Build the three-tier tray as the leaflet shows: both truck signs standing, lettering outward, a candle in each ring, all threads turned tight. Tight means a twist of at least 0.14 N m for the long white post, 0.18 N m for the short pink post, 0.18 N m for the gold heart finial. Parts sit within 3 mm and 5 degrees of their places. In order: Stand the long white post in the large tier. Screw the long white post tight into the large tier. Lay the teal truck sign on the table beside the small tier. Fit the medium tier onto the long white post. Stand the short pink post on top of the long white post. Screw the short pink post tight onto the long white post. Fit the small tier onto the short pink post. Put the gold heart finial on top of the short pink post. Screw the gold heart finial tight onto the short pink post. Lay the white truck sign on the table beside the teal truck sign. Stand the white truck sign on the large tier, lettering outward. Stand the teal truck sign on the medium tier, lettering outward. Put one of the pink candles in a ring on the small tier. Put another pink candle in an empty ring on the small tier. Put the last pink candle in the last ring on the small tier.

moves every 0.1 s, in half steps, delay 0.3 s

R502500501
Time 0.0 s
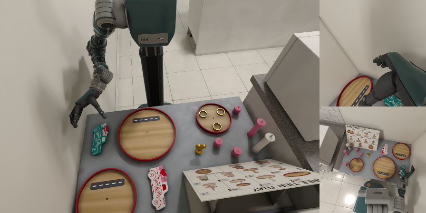C555 R425649339532540414410485459096t515488623i521606624m504606625r487607622l472604602e404653466

hold
Ri501500500r500489501l500498501
Ri502500500m501500500r500458494l502476507
Ri502500500m502500500r502437467l506446496
Rm502500500r503449447l507439468
Rr502477457l505461455
Rl501489465
Rr500500496l500501484
Rr500500498l500501494
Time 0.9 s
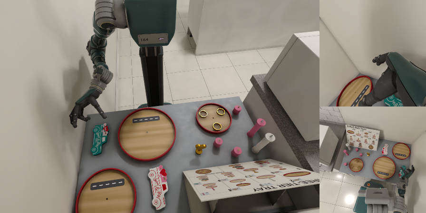C555 R425649339532540414410485459096t515488623i523606624m506606625r490540580l478541587e404653466

Rr500500495l501500497 B498503503
Rr500500498 B494511512
Rr500500498 B488522525
Rr500501499 B482534538
B476544548
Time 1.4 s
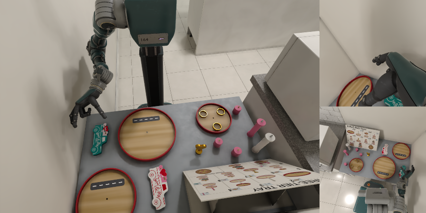C555 R426649339533540414410485459096t515488623i523606624m506606625r490540568l479539560e405653466

B472551555
B468555561
B466557565
B466557566
B468556563
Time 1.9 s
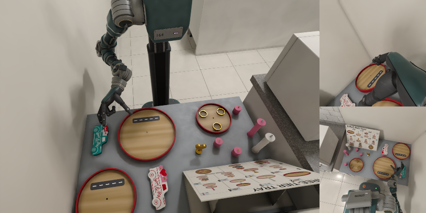C555 R464649344546540421418485445096t515488623i523606624m506606625r490540567l479539560e425653466

B470552559
B474546552
B478538543
B484528532
B491517520
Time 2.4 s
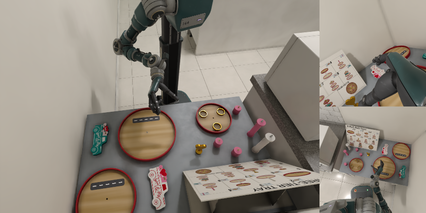C555 R515649361562540433432485428096t515488623i523606624m506606625r490540567l479539560e449653471

B497506508
hold
hold
hold
hold
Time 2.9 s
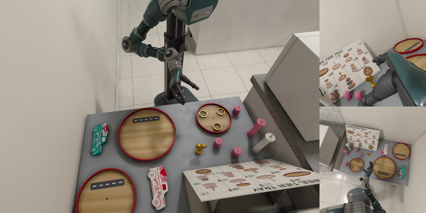C555 R532649371568540438438485423096t515488623i523606624m506606625r490540567l479539560e455653474

hold
hold
hold
R503502499i500498501
R506512483499498504500t500506501i500491501m500494500
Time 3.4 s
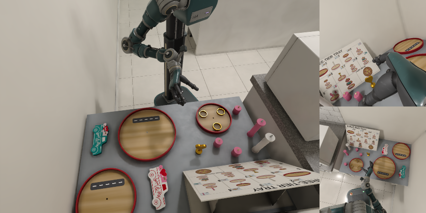C555 R532649370568540438438485423096t515488623i523606624m506606625r490540567l479539560e455653473

R508522465500498506500t500511501i500486501m500488500
R516534442500496513500t500511501i501488500m500488500
R526540426498492518500t500512500i501490500m500488500e507508418
R538542414498488525500t500513500i500489500m500488500e507504394
R550538410500486532500t500512500i500490500m500488500e512496379
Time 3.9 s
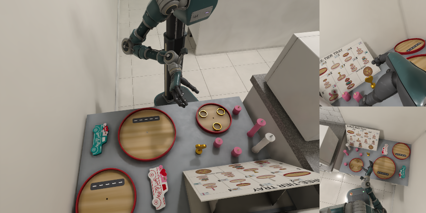C555 R533654364567543439440482422081t515498624i523592626m506596625r490540567l479539560e457655467

R564530412499480540500t500506500i500496500m500495500e520488369
R576520416499476544500t500504500i500497500m500495500e526476365
R586508424501470547500t500501500i500499500m500499500e533466363
R594498431499466551500t500506500i500496500m500496500r500500498l500500499e541456364
R601490442499462551500t500499500i500499500m500499500r500500499e551448372
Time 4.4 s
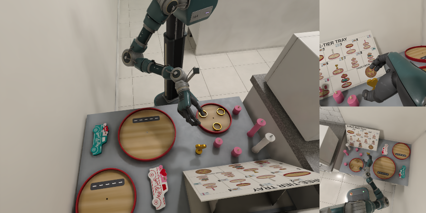C555 R545663343561559447458467415056t515511624i524581626m506583625r490540567l479539560e462654436

R604484449501458551500t500506499i500496499m500496499r500500499
R610478458504454550500t499500500i500501500m501500500r500500501
R614474465504450548500t500501500
R617470475505446546500t500498500m500501500
R617468481508444545500
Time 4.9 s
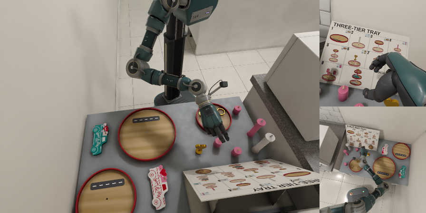C555 R569663326543583464504459409048t515515624i524577625m506578625r490540565l479539559e477641404

R617468492510444544500
R614468501512444540500
R604474513512448534500
R586480519512452527500
R565492527512462521500
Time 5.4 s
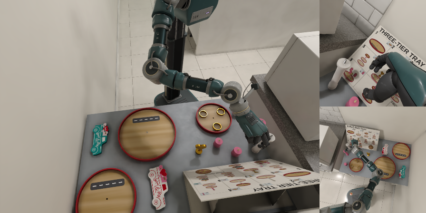C555 R600656320515598488563481425050t515514624i524579626m506579625r490540566l479539559e504622384

R543500530509472516500
R522504522506484508500
hold
hold
hold
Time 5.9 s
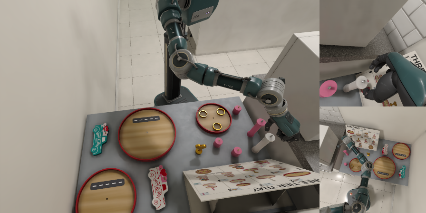C555 R614654326500600500584500446050t515514624i524579626m506579625r490540566l479539559e524613383

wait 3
R501498504
hold
hold
R501500504
hold
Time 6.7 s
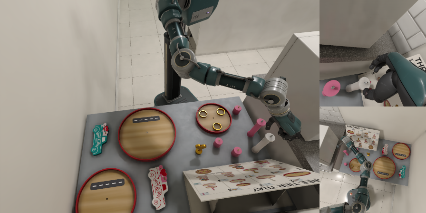C555 R614654326500600500585500447050t515514624i524579626m506579625r490540566l479539559e524613383

R497512501
R495536496
R494552494
R496552499
R499534502
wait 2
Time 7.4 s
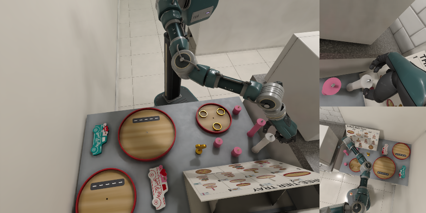C555 R613662325500600500585500447050t515514624i524579626m506579625r490540566l479539559e525617384

R499498502
hold
Rt500505501i500495500m500496501
hold
Rt500505500i500494500m500495500
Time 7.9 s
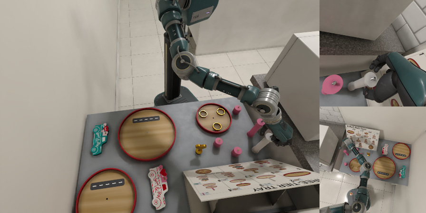C555 R613666325500600500584500447050t515514624i524579626m506579625r490540566l479539559e525618384

R501498504t500505500i500494500m500494500
Rt500505500i500494500m500494500
Rt500504500i500494500m500495500
Rt500499500i500499500m500494500
Rm500494500
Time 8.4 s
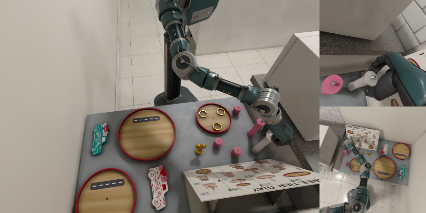C555 R613666325500600500585500447035t515521625i524571626m506571626r490540566l479539559e525618384

Rt500504499i500497499m500499499
Rt501511498i499495499m500499499r500500499
Rr500500497l501500497
Rt501510498i499495499m500497499
R501492504i500494499r500500497
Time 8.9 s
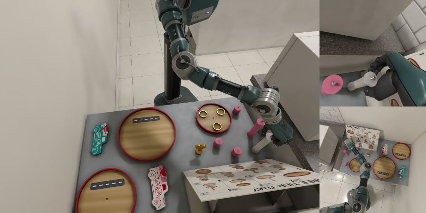C555 R613666325500600500585500447033t515520624i524569625m506568626r490540566l479539559e525618384

R501480503t501510499r500500497l501500497
R501466503m500496499
R501458503m500496498r500500497
R499466504t501511498i499493498m500495498r500500497l500501498
R501480504t501512497
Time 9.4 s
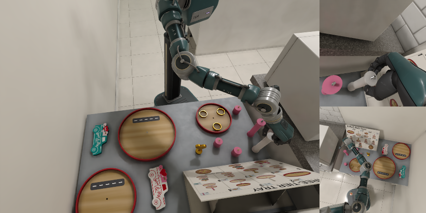C555 R613662325500600500585500447032t515522625i524569626m506568626r490540561l479539555e525616384

R501494504t501513497i498492498r500501497l500501498
hold
Rl500501499
R488496504500496500500
R466490505500488500500r499501499
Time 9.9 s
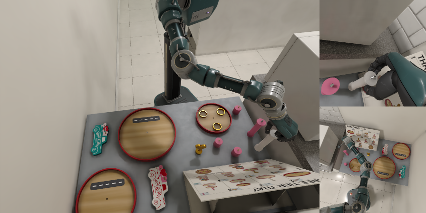C555 R613658325500600500584500447032t515522624i524569625m506568625r490541557l479540552e524615383

R440486515500484500500
R419486533500482500500e407508493
R406488550500482500500r500502499l500501499
R402488557500480500500
R402490561502478501500
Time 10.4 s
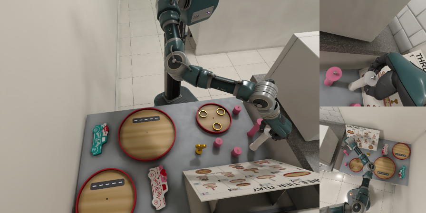C555 R603656328500600500589500455032t515522624i524569625m506568625r490541557l479541551e512616382

R402492561502476501500
R401494559502474501500
R401494559502472501500
R401494561502470501500
R399494560502468501500e405472537
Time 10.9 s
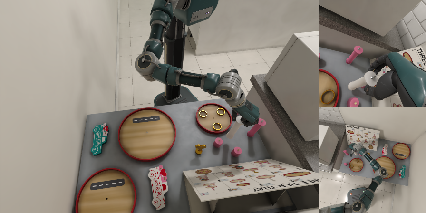C555 R577654342500600500596500474032t515522624i524569625m506568625r490543556l478542550e483618386

R397496558501466503500
R399496554502462501500
R398496551502458501500
R396498549502456501500
R394498548500452500500
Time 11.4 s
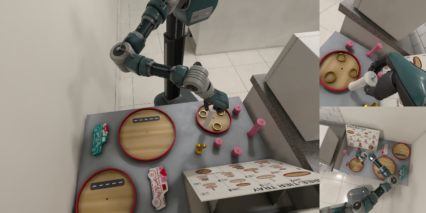C555 R548653358500600500600500507032t515522624i524569625m506568625r490543556l478542550e458611397

R393498545502448501500
R391500540502444501500
R391502532502440501500
R390502523502436501500
R391504515502432501500
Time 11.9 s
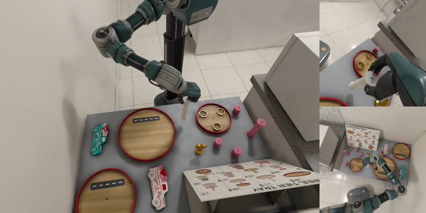C555 R523652368500600500589500545032t515522624i524569625m506568625r490543556l478542550e443599408

R396506502502430501500
R403508487501430503500
R412510467501430503500
R421514447502432501500
R439516439502442501500e542528459
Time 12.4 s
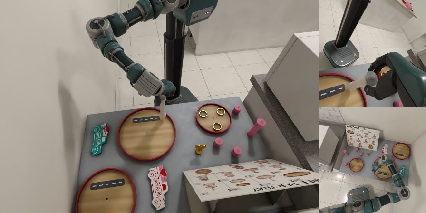C555 R496654370500600501549499587032t515522624i524569625m506568625r490543556l478542550e441596410

R462514440499458502500e540500457
R477508445499472502500e538480458
R485506457499482502500e534480463
R492502468499488502500e529488472
R496500482e518496485
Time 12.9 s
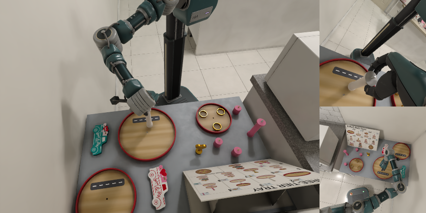C555 R482657356500600502506498600032t515522624i524569625m506568625r490543556l478542550e450599401

R499500491497496501500e513502488
R500500494e509500493
R500500494e509498493
R500500494499498502500e512500489
R499498496e509498493
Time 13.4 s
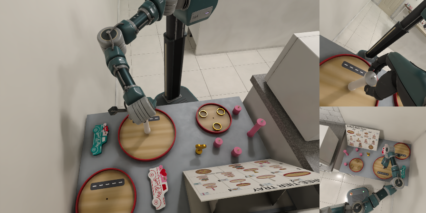C555 R480658350500600501500499600032t515522624i524569625m506568625r490543556l478542550e454597397

R501498498
hold
hold
R501498504
R500500511
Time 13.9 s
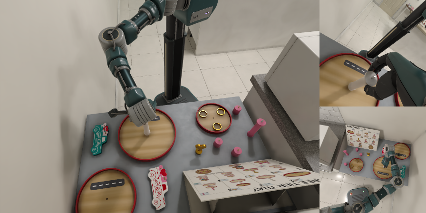C555 R480658348499600501499499600032t515522624i524569625m506568625r490543556l478542550e455597396

R499500516
hold
R500498506501500498500
hold
hold
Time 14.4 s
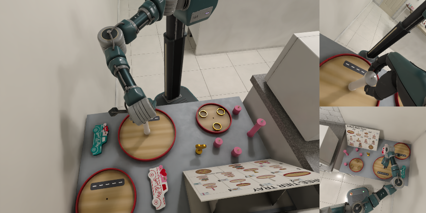C555 R479659350499600501499499600032t515522624i524569625m506568625r490543556l478542550e453596397

R503496503
hold
hold
hold
hold
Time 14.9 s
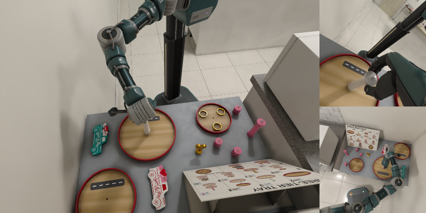C555 R480659350500600501499499600032t515522624i524569625m506568625r490543556l478542550e454597397

R499496502
hold
hold
hold
R499498504
R497498503
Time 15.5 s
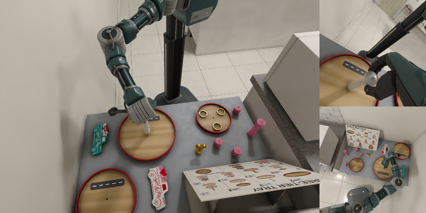C555 R480658350500600501499499600032t515522624i524569625m506568625r490543556l478542550e454596397

hold
hold
hold
R501502504
R501506504
R501508503
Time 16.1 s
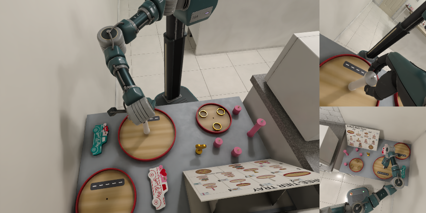C555 R479658350500600501499499600032t515522624i524569625m506568625r490543556l478542550e454596397

R501506503
hold
hold
hold
hold
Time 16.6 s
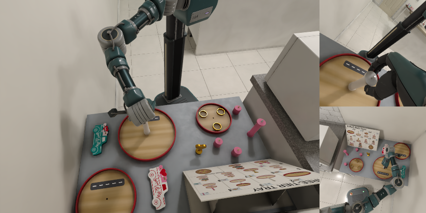C555 R479660350500600501499499600032t514522624i524568625m506568625r490543556l478542550e454597397

R501500503
R503500503500504500500
R502500505500520500500
R501500504500540500500
R501500504500562500500
R501500504498576499500
R500500506498582499500
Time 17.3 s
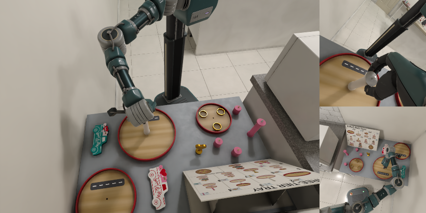C555 R480660350500600502513498599032t514521624i524568625m506568625r490543556l478542550e453597397

R502500507500578500500
R502500507500552500500
R501498504500522500500t505514498i500494499
hold
hold
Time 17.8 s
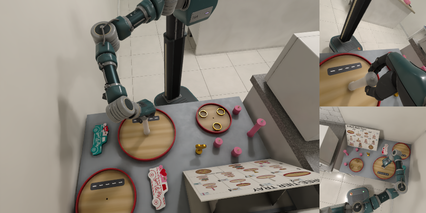C555 R480660350500600501569499573032t512521624i523567625m506568625r490543556l478542550e445595405

R500500506500494500500t504510499i499496499m500497500
R500500506500488500500t501503500i499498500m500499500
R502498507500478500500t499500500i500501500m500501500
R502498505498464499500t499499500m500502500
R505496504498442499500t499499500i500502500m500502500
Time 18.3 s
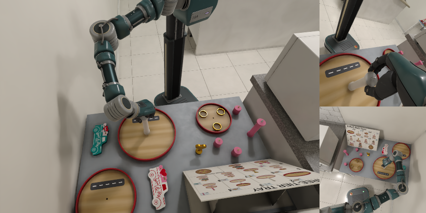C555 R480660350500600501568499574033t514520625i524567626m506568625r490543556l478542550e445595404

R506496502497424501500t499499500i500503500m500503500e535506468
R506496502497416501500t500496499i500508500m500506500r500499501l500499501
R503496503500420500500t501497499m500506500r500499502l501497503
R501498504502450501500t502499500r500498506l500499504
R499498502500480500500t501502500r500499504l500499503
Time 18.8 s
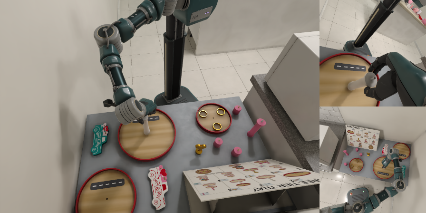C555 R480660350500600499521500598040t513517625i524571626m506572625r490543556l478542551e451596399

Rt501502500r500499507l500499506
Rr500499505l501499504
Rt501504500i500497500m500497500r500499504l501500504
Rt500505500i500494500m500495500
Rt500505500m500495500
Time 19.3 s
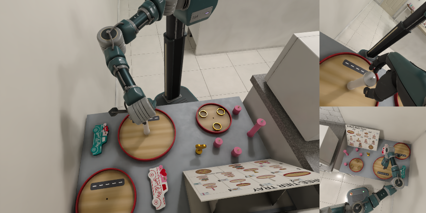C555 R480660350501600500498500600044t515517624i524576626m506576625r490540565l479539558e453597397

Rt500499500i500494500m500495500
Rt500499500i500494500m500495500
Ri500494500m500495500
Ri499500500m500495500
Rm500495500
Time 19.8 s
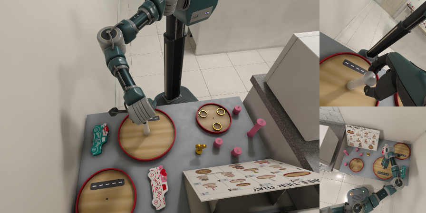C555 R480660350501600500498500600035t515519624i524569626m506569625r490540566l479539559e453597397

R501500503t500502500i499496499m500499500
Rt500507499i500493499m500498499r500500499l500500499
R501500503499504502500i500494499r500500497l500500497
R499498502499526502500
R499500502500552500500t501506499m500497499r500500497
R499500502501578498500r500501498l500501498
